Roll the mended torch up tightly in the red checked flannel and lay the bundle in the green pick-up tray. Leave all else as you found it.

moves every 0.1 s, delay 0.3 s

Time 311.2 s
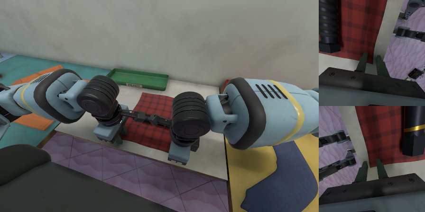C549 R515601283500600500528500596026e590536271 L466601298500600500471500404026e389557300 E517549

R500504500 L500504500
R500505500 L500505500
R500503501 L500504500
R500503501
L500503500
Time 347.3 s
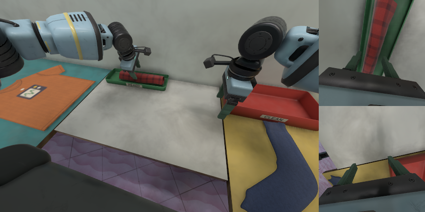C549 R554577316500600500528500596090e607527260 L470585383509591541480542412060e408523309 E517549

L495476483
L497485489e493492494
L498494495e496494496
hold
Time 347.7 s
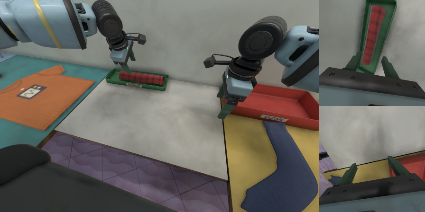C549 R554577316500600500528500596090e607527260 L467570373509591541480542412060e400516304 E517549

hold
hold
hold
hold
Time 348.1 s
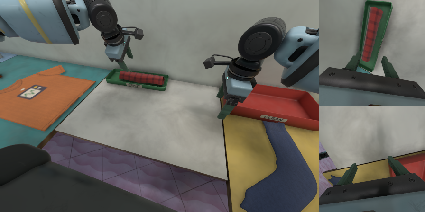C549 R554578316500600500528500596090e607527260 L466566370509591541480542412060e398514303 E517549

hold
hold
hold
hold
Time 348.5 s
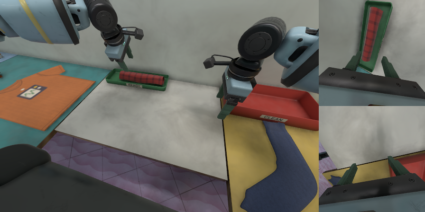C549 R554578316500600500528500596090e607527260 L466566370509591541480542412060e398514303 E517549

hold
hold
hold
hold
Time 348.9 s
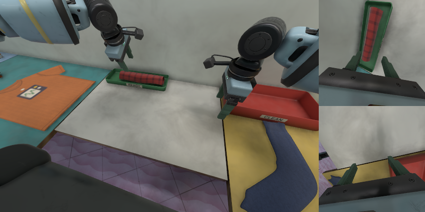C549 R554578316500600500528500596090e607527260 L466566370509591541480542412060e398514303 E517549

done
